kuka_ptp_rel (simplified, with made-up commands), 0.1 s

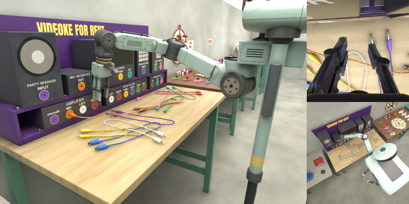R joints 17 110 -85 86 99 -93 74, 754 256 115, 18 -1 -98, -7 -100 -1, 38. Torso joints 561. Base. Camera 93 906 369, 49 -82 -31, -86 -52 1

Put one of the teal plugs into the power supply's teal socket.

PTP_REL {A1 4.53, A2 0.02, A3 1.06, A4 3.06, A5 0.35, A6 0.15, A7 -0.09}
